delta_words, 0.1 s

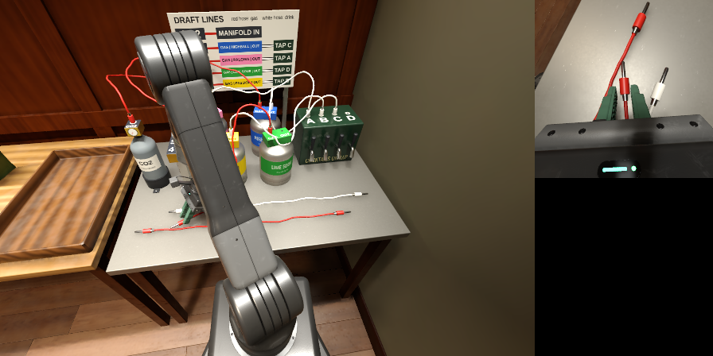R -288 671 473, -47 82 -33, -57 0 82, 20. Base. Head -2 45. Camera 697, 0 71 71, 100 0 0

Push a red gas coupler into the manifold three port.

R left 6 down 10 near 3 tipaway 0 B500500500
